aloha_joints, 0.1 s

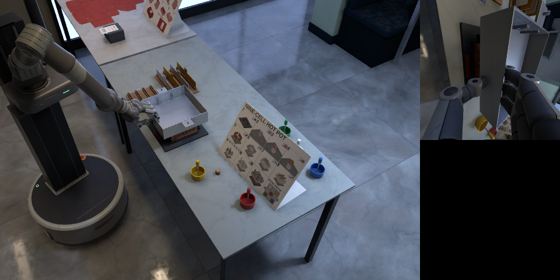R joints 8 45 35 131 -41 -21 -9, 459 347 933, 18 66 -73, 18 70 69, 3, tips 0 -15 174, 30 11 177, 0 11 177, -30 11 177. Torso joints 844. Base. Camera 1610 -412 2199, -48 49 -73, 71 70 0
[0.136, 0.783, 0.613, 2.282, -0.710, -0.369, -0.160, 0.02, 0.000, -0.015, 0.174, 0.030, 0.011, 0.177, 0.000, 0.011, 0.177, -0.030, 0.011, 0.177, 0.844, 0.000, 0.000, 0.000]

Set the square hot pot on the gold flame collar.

[0.147, 0.793, 0.614, 2.285, -0.709, -0.390, -0.164, 0.05, 0.000, -0.018, 0.174, 0.030, 0.014, 0.177, 0.000, 0.014, 0.177, -0.030, 0.013, 0.177, 0.843, 0.000, 0.000, 0.000]
